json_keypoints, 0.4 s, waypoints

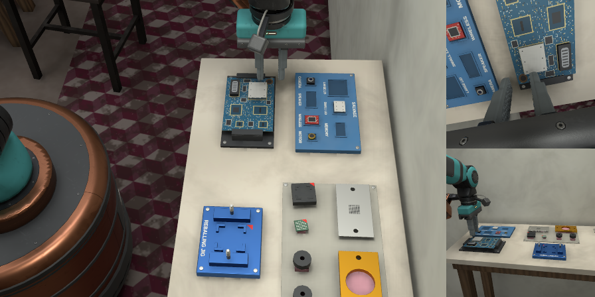R 645 253 52, 0 0 -100, -90 -43 0, 25. Camera 990 -457 799, -34 54 -77, 87 49 -5
{"arm": {"points": [644.8, 253.1, 171.7, 665.6, 262.8, 51.8, 624.5, 243.4, 51.7]}}

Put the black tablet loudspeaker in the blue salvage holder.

{"arm": {"points": [595.4, 214.2, 169.0, 614.5, 223.1, 48.9, 576.2, 205.0, 49.0]}}
